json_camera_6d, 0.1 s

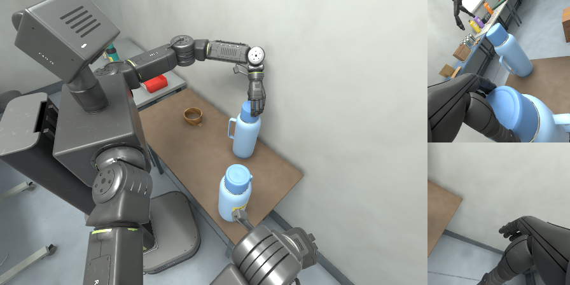R 152 230 421, 0 62 78, 93 -29 24, 81, tips 13 -10 103, 18 89 104, 3 90 105, -11 90 102, -24 88 86. L 162 -150 827, 0 62 78, -8 -78 62, 75, tips 12 5 105, 17 -82 105, 4 -83 105, -10 -77 102, -23 -78 91. Base. Camera 872, 0 -62 -78
{"right": {"position": [0.152, 0.230, 0.421], "rotation": [-0.377, -0.726, 0.575, 0.926, -0.293, 0.237], "gripper": 0.081, "thumb": [0.013, -0.010, 0.103], "index": [0.018, 0.089, 0.104], "middle": [0.003, 0.090, 0.105], "ring": [-0.011, 0.090, 0.102], "little": [-0.024, 0.088, 0.086]}, "left": {"position": [0.162, -0.150, 0.827], "rotation": [-0.997, 0.065, -0.048, -0.081, -0.780, 0.621], "gripper": 0.075, "thumb": [0.012, 0.005, 0.105], "index": [0.017, -0.082, 0.105], "middle": [0.004, -0.083, 0.105], "ring": [-0.010, -0.077, 0.102], "little": [-0.023, -0.078, 0.091]}, "base": [0.000, 0.000, 0.000]}

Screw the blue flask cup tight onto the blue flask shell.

{"right": {"position": [0.153, 0.230, 0.421], "rotation": [-0.377, -0.726, 0.575, 0.926, -0.292, 0.238], "gripper": 0.081, "thumb": [0.013, -0.010, 0.103], "index": [0.018, 0.089, 0.104], "middle": [0.003, 0.090, 0.105], "ring": [-0.011, 0.090, 0.102], "little": [-0.024, 0.088, 0.086]}, "left": {"position": [0.162, -0.149, 0.828], "rotation": [-0.997, 0.055, -0.045, -0.071, -0.779, 0.623], "gripper": 0.063, "thumb": [0.013, 0.005, 0.105], "index": [0.017, -0.083, 0.105], "middle": [0.004, -0.084, 0.105], "ring": [-0.010, -0.078, 0.102], "little": [-0.023, -0.078, 0.091]}, "base": [0.000, 0.000, 0.000]}
